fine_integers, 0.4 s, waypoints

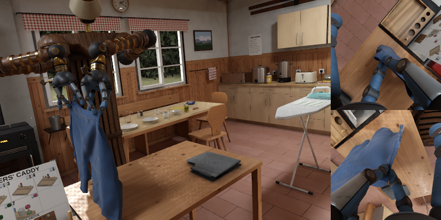R 460 -295 1307, 12 4 -99, -31 95 0, 0, tips 0 -6 181, 116 0 177, 1 12 183, -116 0 177. L 796 -265 1306, 33 -28 -90, -3 -96 28, 0, tips 0 3 180, 116 0 177, -4 -12 184, -116 0 177. Base. Camera 1796 -564 1481, -82 53 -20, 56 82 -10
45993,-29459,130655,-4644,29754,376,0,0,-585,18121,11565,15,17718,126,1226,18280,-11588,2,17694,79633,-26527,130555,28125,196,4787,0,0,337,17956,11575,32,17692,-412,-1181,18423,-11555,-11,17721,0,0,0

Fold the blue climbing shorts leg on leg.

45431,-27000,126099,-4433,29920,233,31,0,3175,15340,11581,14,17709,23,-4089,13649,-11568,7,17653,79555,-23961,125998,28391,2,4448,0,0,-3025,15323,11554,31,17700,22,4509,13689,-11547,-10,17727,2,3,-3
